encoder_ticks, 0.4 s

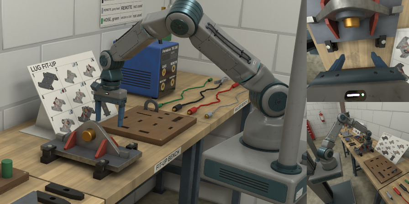R joints -47 48 -43 95 38 53 72, 581 176 927, 1 0 -100, 99 15 1, 82. Torso joints 550. Base. Camera -546 1505 1524, 55 -78 -29, -80 -59 6
1508,2590,1564,3125,2485,2651,2866,82,550,0,0,2048

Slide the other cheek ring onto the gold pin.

1644,2597,1563,3109,2487,2659,2735,85,550,0,0,2048
